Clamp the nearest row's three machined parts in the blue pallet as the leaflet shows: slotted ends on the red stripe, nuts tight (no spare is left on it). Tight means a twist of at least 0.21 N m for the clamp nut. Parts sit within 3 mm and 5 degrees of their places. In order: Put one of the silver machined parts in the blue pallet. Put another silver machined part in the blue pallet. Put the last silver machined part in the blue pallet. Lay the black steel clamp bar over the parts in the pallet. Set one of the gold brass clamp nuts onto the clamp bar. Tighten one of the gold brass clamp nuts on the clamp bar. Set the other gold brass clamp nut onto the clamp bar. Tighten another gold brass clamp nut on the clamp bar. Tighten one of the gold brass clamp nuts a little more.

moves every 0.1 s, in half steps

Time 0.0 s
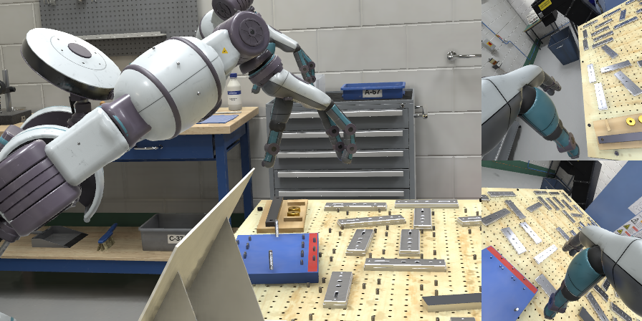C511 R529567605500600500599500514119t521486652i530630654m506630655e417561542 L528550758499600499401499485119t521514652i530370654m506370654e468564840

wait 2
Li501500500m501500500
Li503500500m502500500
Lm503500500
Li503499500
hold
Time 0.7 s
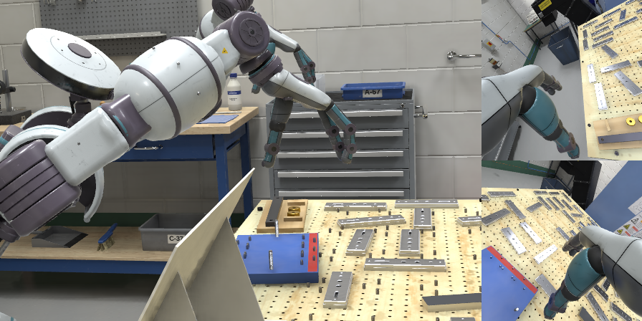C511 R529567605500600500599500514119t521486652i530630654m506630655e417561542 L528550758499600499401499485119t521514652i533370653m509370654e468564840

hold
hold
R500496500 L503502497500498500500i500503501
R500470500e499496498 L511518480500486500500t500497501i500506501m500504500e500478494
R500436500e493438514 L524538458500472500500t500493501i500509501m500507500e503452486
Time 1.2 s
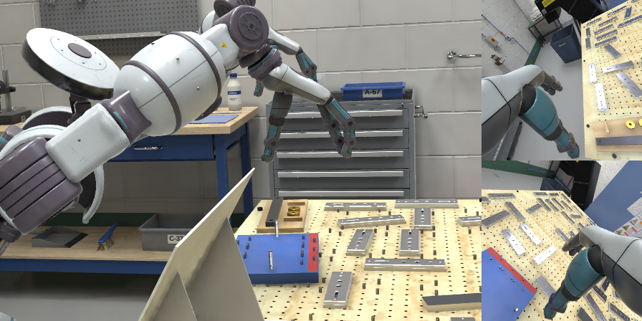C511 R529563606500600500599500515119t521486652i530630654m506630655e418560542 L530553756499600499403499477119t521512652i534375655m509372654e468562839

R501402497 L535554438500458500500t500490501i500510500m500510500e506428467
R498372496 L543566424500448500500t500489501i500510500m500511500e514410445
R499364483 L547570418502444499500t500490500i500510500m500511500e518398423
R504366462 L549574415502444499500t500489500i500510500m500511500e523398402
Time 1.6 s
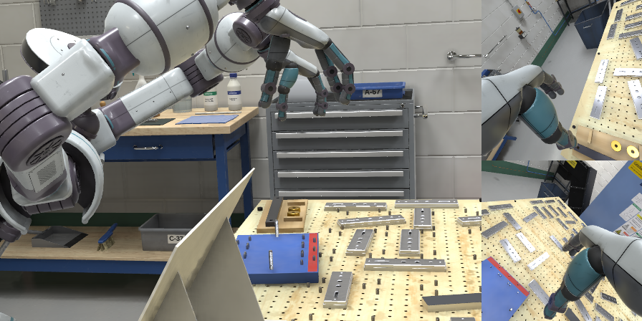C511 R528535603500600500599500515119t521486652i530630654m506630655e415538549 L539567740498600500418498442092t522499654i534388655m509385654e471544828

R505386427 L551574414501444497500t500489500i500511500m500511500e530418388
R504410399 L550574417501442497500t500489500i500504500m500511500e540446376
R505444375 L549574415499442498500t500496500i500504500m500505500e542464366
R505472360 L549574415501442497500t500497500i500503500m500504500e546488360
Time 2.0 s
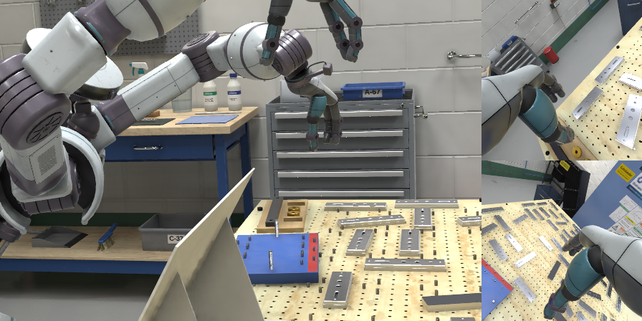C511 R529518581500600501599500515119t521486652i530630654m506630655e415530553 L550583722499600499451499413072t522488653i534395655m509396654e479531801

R507492353 L550574417501444497500i500501500e548510357
R507498353 L550576417502444499500t500488499i500506500m500507499e540520354
R506502355 L547576420502446499500t500499500i500501500m500501500e541546358
R504502358 L543576426501450497500t500494500i500504500m500502500e538564370
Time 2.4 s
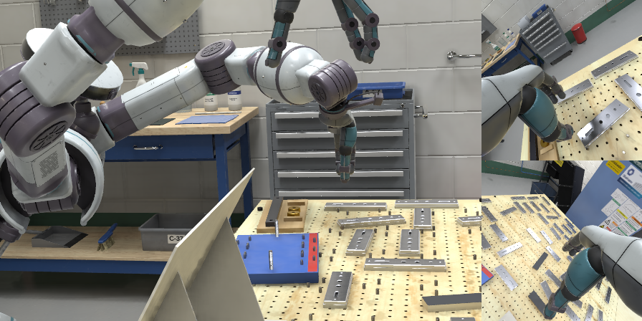C511 R530517549500600501599500515119t521486652i530630654m506630655e416532552 L561600705499600500491500400063t522483653i534399655m509400654e488536770

R504504373 L533582443499462498500t500504500i500498500m500497501e527564402
R504504394 L522580465499474498500t500503500m500498500e519556436
R503500423 L510564483499488498500
R500498448 L504546494501496497500
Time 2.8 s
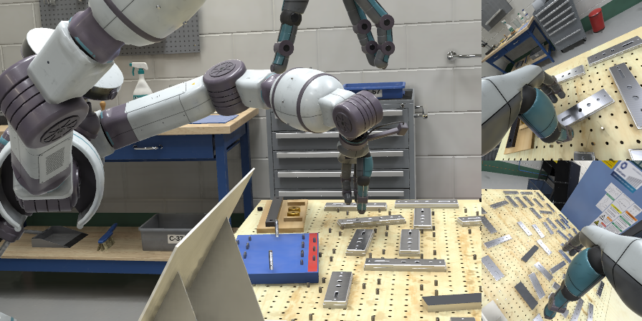C511 R530518528500600501599500515119t521486652i530630654m506630655e421529554 L565615697499600500508500400067t521486653i534398655m509398654e493548755

R499500472 L500524500e506524504
L500508500
hold
hold
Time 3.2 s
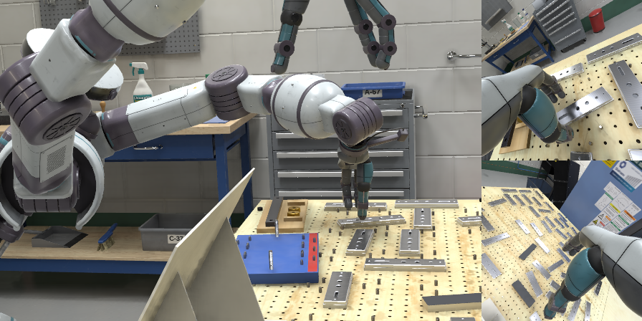C511 R530518526500600500599500515119t521486652i530630654m506630655e423529555 L565617697500600501508501400068t521486653i534398655m509398654e494552755

L500518504498500501500t500498500i500501500m500502500
L500536506t500495500i500505500m500505500
L502540506500498500500e510536509
L502530504500498500500t500495500i500505500m500505500e509534507
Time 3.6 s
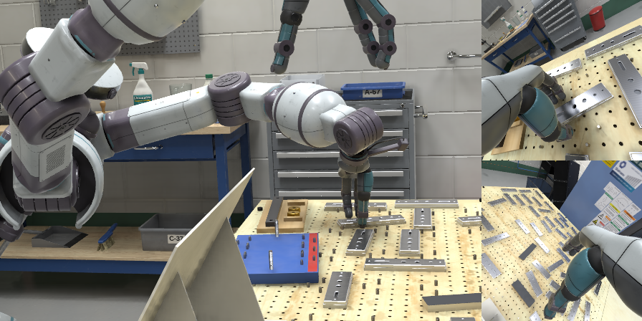C511 R530517526500600500599500514119t521486652i530630654m506630655e422529555 L565624698500600500509500400059t521482653i534402655m509402654e495556756

L501516502t500496500i500504500m500504500
Lm500502500
L500508500t501483498i499509499m500507499
Lt502470494i498515498m500513497
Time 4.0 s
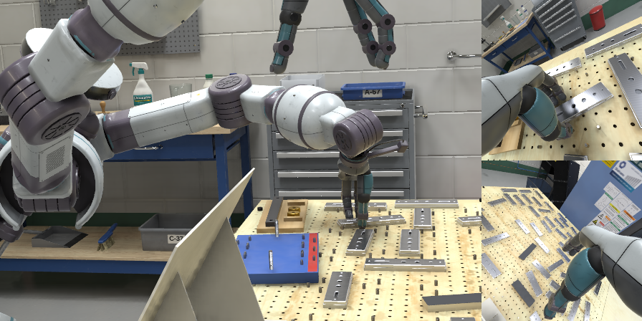C511 R530518526500600500599500515119t521486652i530630654m506630655e422529555 L565624699500600500509500400047t522475653i533408654m509408654e496558757

Lt502467492i498518497m500515496
L500502500t502472492i499516497m500514496
L500500500t502473491i499517496m499517495
Li499518496m499517495
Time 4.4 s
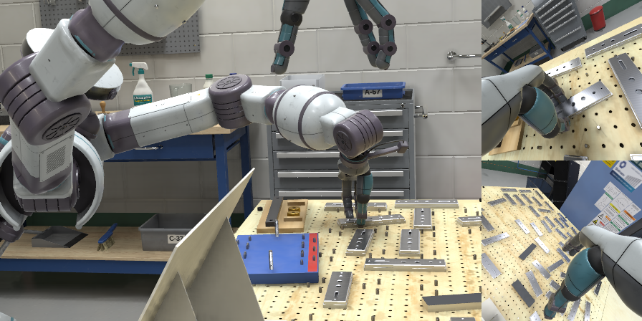C511 R530518526500600500599500515119t521486652i530630654m506630655e422529555 L565624699500600500509500400033t522466652i533413654m509413653e496558757

Lt502471491m499517495
hold
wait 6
L501498497
L501482497e496484495
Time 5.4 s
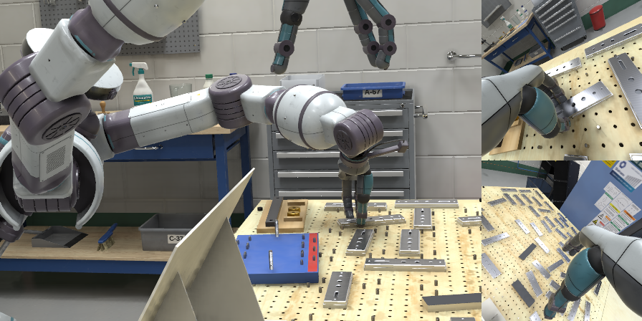C511 R530518526500600500599500514119t521486652i530630654m506630655e422529555 L565624699499600500509500400033t522467652i533414654m509414654e496558757

L500460500e491466495
L497430499500504500500e486446493
L493412494500510500500e482436492
L486420477499526498500e484448504
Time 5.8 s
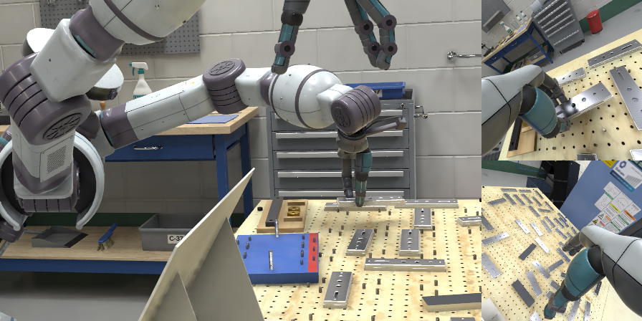C511 R530518526500600500599500515119t521486652i530630654m506630655e422529555 L565609698500600500503500400033t522467652i533414654m509414654e493548756

L479446465497542499500e489466520
L475474460497550499500
L475490460497552499500e499492529
L474496459497552499500e503508533
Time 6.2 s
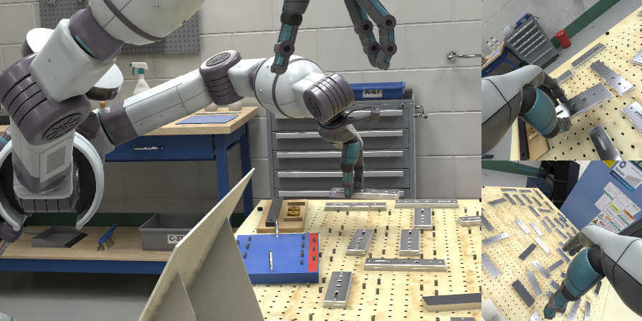C511 R530518526500600500599500515119t521486652i530630654m506630655e422529555 L559604689500600498466498406033t522467652i533414654m509414654e491543760

L474498459497552497500e503508533
L474498459497552497500e499496529
L474498457497552497500e496492528
L473498459497550497500e495490526
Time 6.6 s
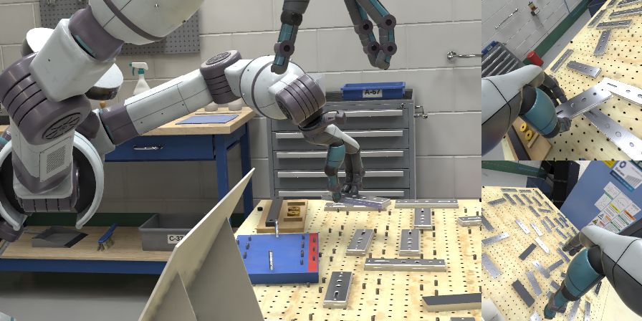C511 R530518526500600500599500514119t521486652i530630654m506630655e422529555 L554604679500600497432498426033t522467652i533414654m509414654e491543766

L473498459497550497500e496494528
L474498459497552497500e498498527
L474498459497552499500e499502529
L474498459495552498500e500504526
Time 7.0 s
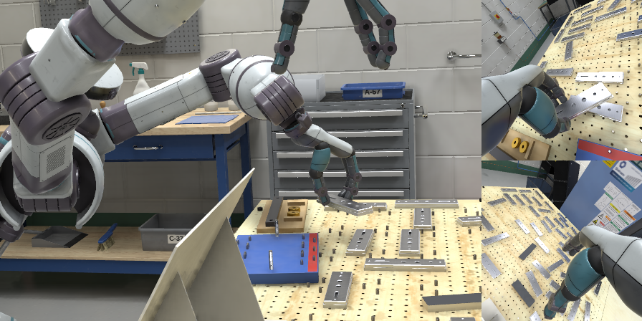C511 R530518526500600500599500515119t521486652i530630654m506630655e422529555 L548604670500600496409499458033t522467652i533414654m509414654e491542771

L474498459495552498500e500510532
L473498461497552497500e501510528
L473500461497550497500e502512525
L474500459495550498500e504518524
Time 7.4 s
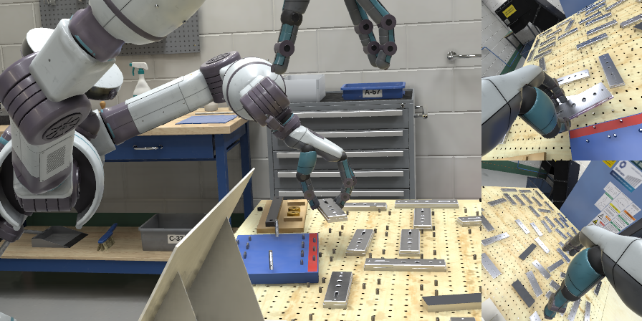C511 R530518526500600500599500515119t521486652i530630654m506630655e422529555 L542604661501600495400501495033t522467652i533414654m509414654e491544776

L474498459495552498500e504520524
L475498460496552495500e505524522
L475500460496552495500e506526519
L474500459495552498500e507530517
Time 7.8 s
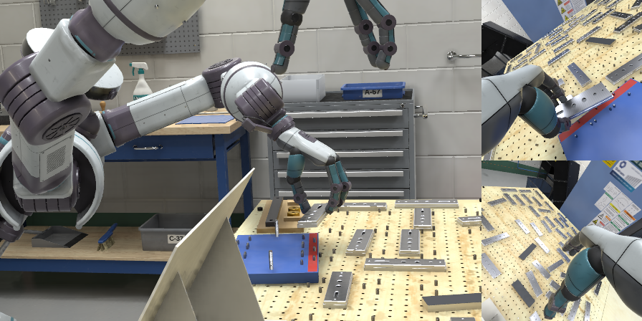C511 R530518526500600500599500515119t521486652i530630654m506630655e422529555 L536604652502600493406504534033t522467652i533414654m509414654e492548780

L474498459495552498500e507530512
L473500461497550497500e507530508
L475500460496550495500e508530503
L475500460496552495500
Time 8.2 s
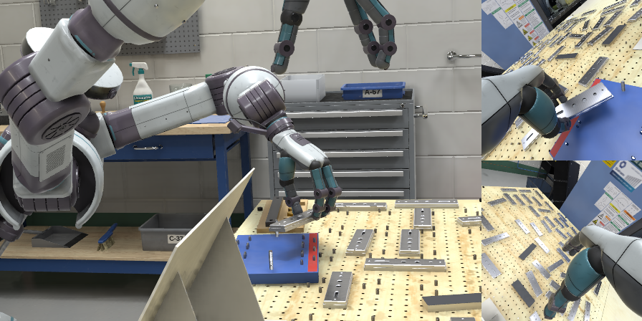C511 R530518526500600500599500514119t521486652i530630654m506630655e422528555 L531603643503600491426508567033t522467652i533414654m509414654e493553781

L475500460497552497500
L475500460497552497500
L474500459497552497500e510538483
L476500458496552495500e508526477
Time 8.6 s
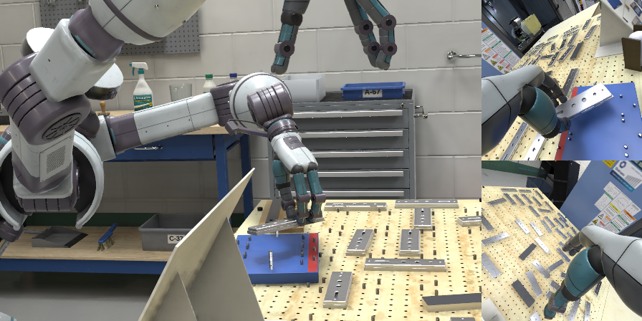C511 R531518526500600500599500515119t521486652i530630654m506630655e422529555 L525603634502599488458511590033t522467652i533414654m509414654e495561778

L474500459498552494500e510530466
L475498460498550496500e511542459
L475502460498550496500e510550457
L479516463498548494500e506528461
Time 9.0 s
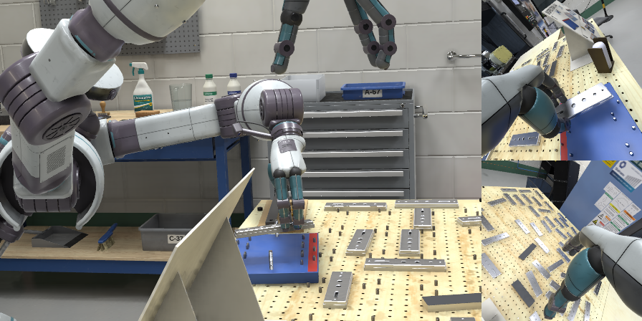C511 R530518526500600500599500515119t521486652i530630654m506630655e422529555 L519604625503599486495514599033t522467652i533414654m509414654e498569770

L480532467498540496500e502508467
L487540479499524498500e500492478
L495542493t502469489e498488496
L501526502e499490503
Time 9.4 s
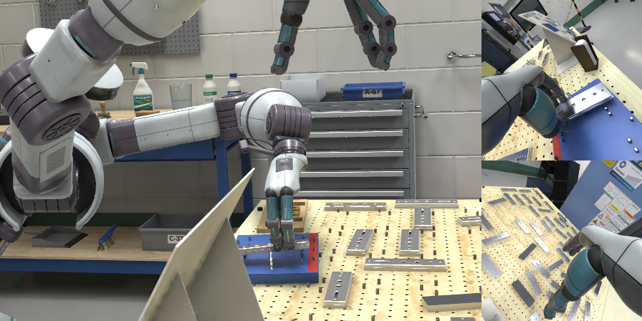C511 R530518526500600500599500514119t521486652i530630654m506630655e422529555 L517612622503599486511514598033t522467652i533414654m509414654e498568765

Le500496500
hold
hold
L507500501499500507500
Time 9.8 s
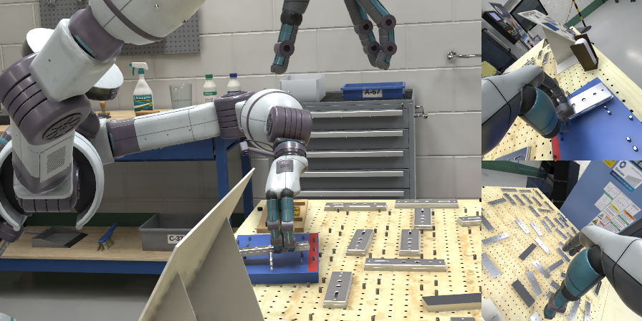C511 R530518526500600500599500515119t521486652i530630654m506630655e422529555 L517613622502599486510514598033t522467652i533414654m509414654e498568765

L515502505497498510500
L512508504499498507500
L504510500
L500512500
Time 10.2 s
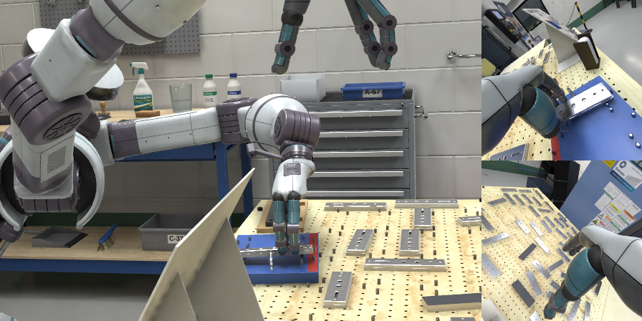C511 R531518526500600500599500515119t521486652i530630654m506630655e422529555 L519615622498599485509516598033t522467652i533414654m509414654e498572765

L498510501
L497508503e500498504
L496504506e500494504
L496502506503500501500
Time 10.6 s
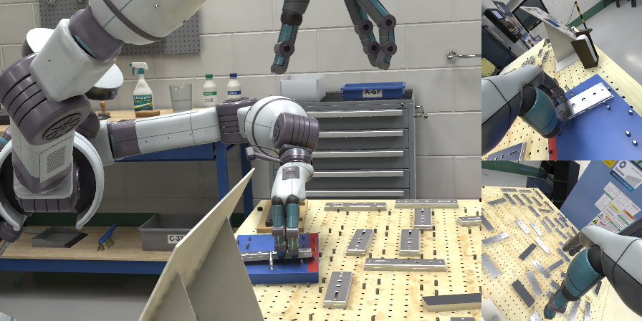C511 R530518526500600500599500514119t521486652i530630654m506630655e422529555 L519616623498599485509515598032t522467652i533414654m509414654e498572766

L495500504504500500500
L496504500512500502500
L498506496517500504500
L500508494519500503500
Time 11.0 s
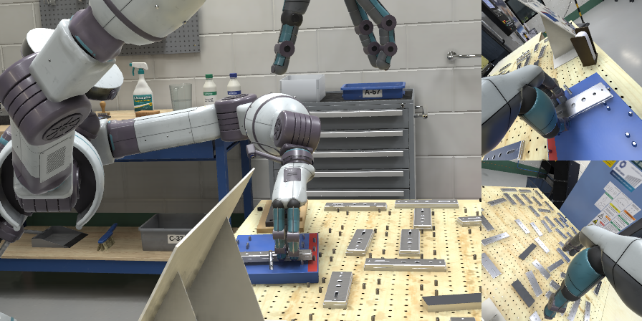C511 R530518526500600500599500514119t521486652i530630654m506630655e422529555 L519617623496600493508507599032t522467652i533414654m509414654e498569762

L501510493516500502500
hold
L499504498
hold
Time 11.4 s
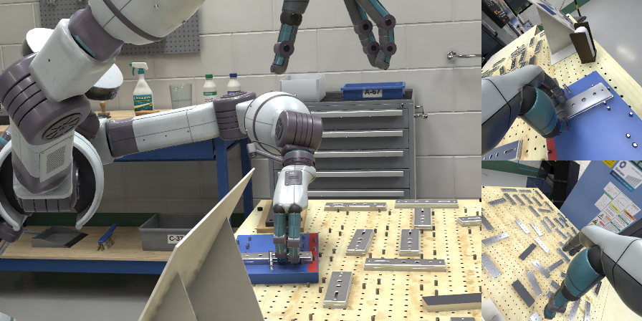C511 R530518526500600500599500515119t521486652i530630654m506630655e422529555 L519618622496600499508502600033t522467652i533414654m509413654e497567758

L500502500
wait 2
Lt502484496i499508498m500508497
Lt500499500i500500501m500501500
Lt500501500i500499500m500499500
L500500500
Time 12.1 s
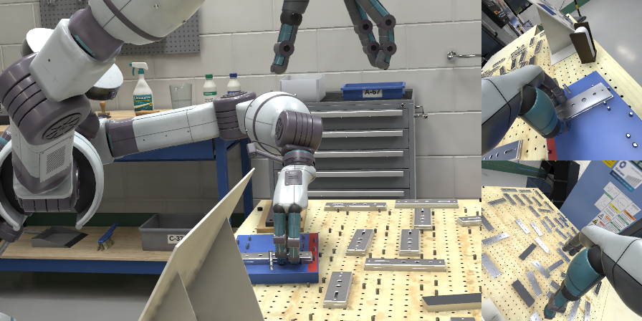C511 R530518526500600500599500514119t521486652i530630654m506630655e422529555 L519618622496600499508502600036t522469652i534412655m509412654e497567757

Lt500500499i500499500m500499500
L500494500t500501500i500499500
L500466500t500505500i500495500m500495500e497476497
L506440504500496500500t500511501i500492500m500490500e493456503
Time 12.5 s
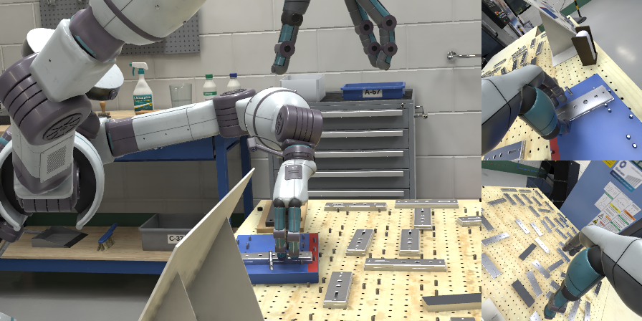C511 R531518526500600500599500515119t521486652i530630654m506630655e422529555 L519613622496600498508502600042t522472652i534409655m509409654e497565757

L524440527502474499500t500513501i500489500m500489500e490442528
L544458549503452501500t500513501i500489500m500489501e485432554
L556476563502440499500i500493500m500494500e480424562
L560490566502436499500i500498500m500498500e475422556
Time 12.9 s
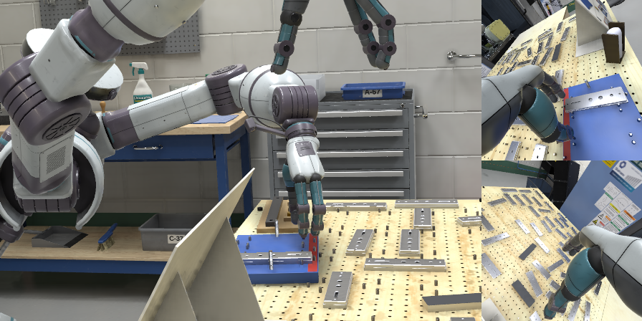C511 R530518526500600500599500515119t521486652i530630654m506630655e422529555 L529606633496600499472500596068t521486653i534397655m509397655e494551766

L560496566502436499500e472420542
L559500565504436498500e470426532
L559498565503436497500e479454528
L561498566503436497500e490484528
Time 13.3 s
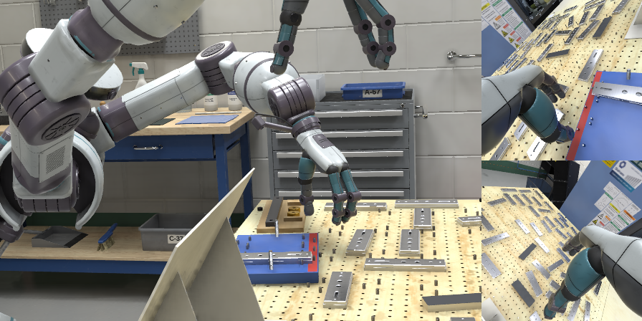C511 R530518526500600500599500514119t521486652i530630654m506630655e422529555 L542605647497600499430499572068t522486653i534398655m509397654e489537775

L561498566501436497500e496496521
L563498565503434497500e503512514
L561500566504434498500
L561500564504436498500
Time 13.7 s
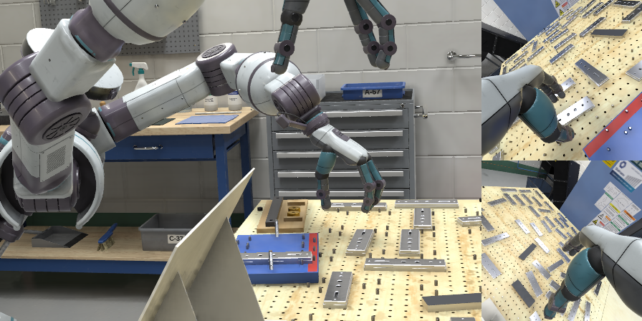C511 R531518526500600500599500515119t521486652i530630654m506630655e422529555 L555605662497600498405498530068t522486653i534398655m509397654e488538778

L558498563503436497500e504506490
L557498561503438497500
L550502553504448498500
L538500541504460498500
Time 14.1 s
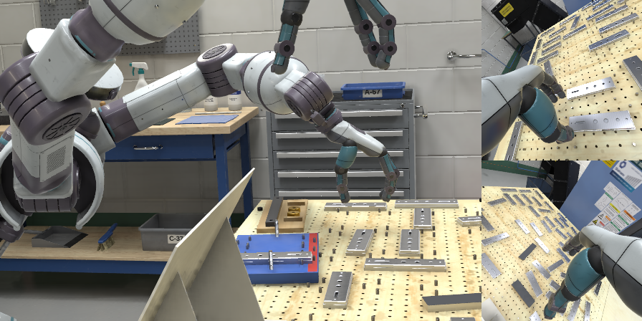C511 R531518526500600500599500515119t521486652i530630654m506630655e422529555 L567604674499600498401499489068t522486653i534398655m509397654e489539777

L519502520504478498500
hold
hold
hold
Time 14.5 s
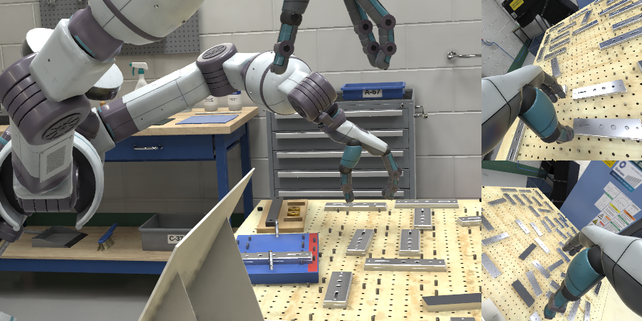C511 R530518526500600500599500514119t521486652i530630654m506630655e422529555 L568604676500600499401500483068t522486653i534398655m509397654e489539775

B500500499
B500500491
L500500500 B500500476
B500500459
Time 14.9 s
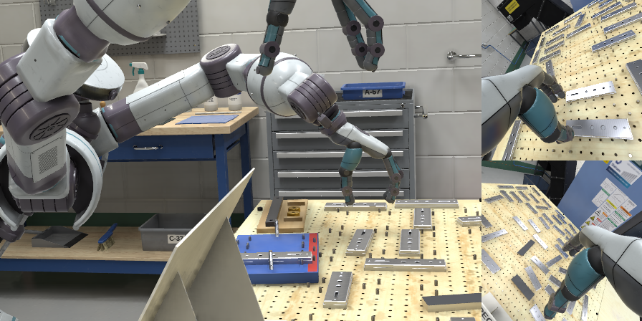C511 R522518519500600500600500510119t521486652i530630654m506630655e418529553 L567604667499600499401499488068t522486653i534398655m509397654e491539771

B500500445
B500500436
B500500433
B500500434
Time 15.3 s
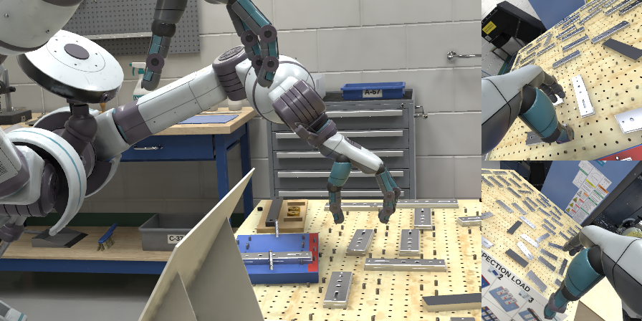C511 R483518491500600500600500491119t521486652i530630654m506630655e389529545 L555604628499600500400499507068t522486653i534398655m509397654e501539746

B500500439
B500500449
B500500463
B500500480
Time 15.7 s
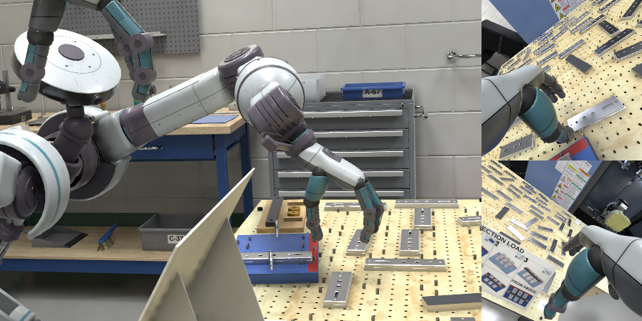C511 R451518476501600500597499477119t521486652i530630654m506630655e363529543 L542604601500600500402500521068t522486653i534398655m509397654e505538724

hold
hold
hold
hold
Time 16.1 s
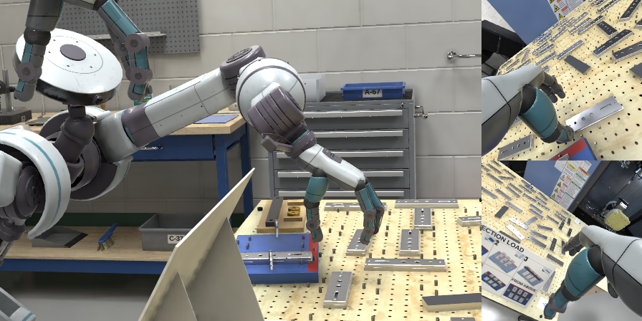C511 R452518477500600500597500477119t521486652i530630654m506630655e362529543 L543604602499600500402500521068t522486653i534398655m509397654e506539723

hold
L489504469
L483512439
L477536425e497554428
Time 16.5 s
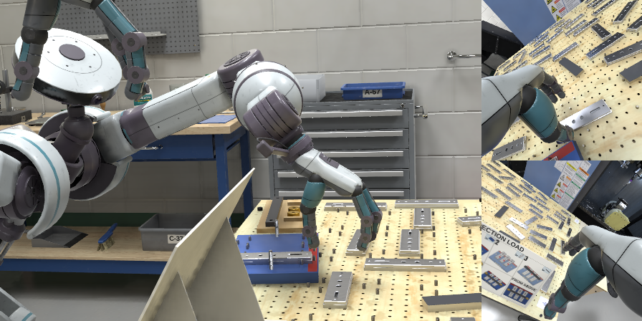C511 R451517476500600500597500477119t521486652i530630654m506630655e362529543 L540606593499600500402499521068t522486653i534398655m509397654e504540716

L479554429e508590434
L487562455e514594454
L496550482e513572479
L500528497e507544496
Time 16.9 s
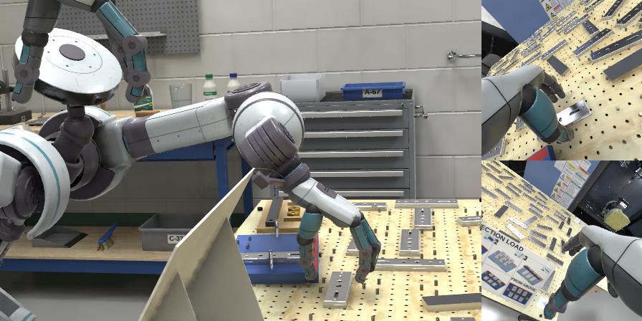C511 R452518476500600500597500477119t521486652i530630654m506630655e362529543 L538618585499600500402499521068t522486653i534398655m509397654e506558707

hold
hold
hold
L500518500t500497500i500502500m500502500e506524500
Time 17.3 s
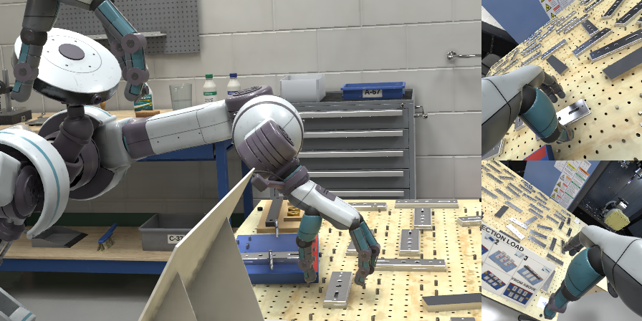C511 R451518476500600500597500477119t521486652i530630654m506630655e362529543 L537618585500600500402500521068t522486653i534398655m509397654e507560707

L501532501500502500500t500494500i500505500m500505500e511550503
L501536501
L503526500t500496500i500505500m500505500
L500514500t500501500i500501500m500501500
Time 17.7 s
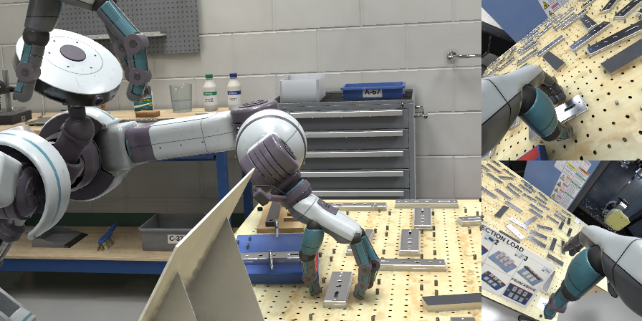C511 R452518476500600500597500477119t521486652i530630654m506630655e362529543 L538624585499600500402499522057t522481653i534404655m509403654e509568707

Lt500492499i500504499m500504499
Lt501480497i499510499m500509498
Lt502470494i499515498m500514497
Lt499504501i500498501m500499501
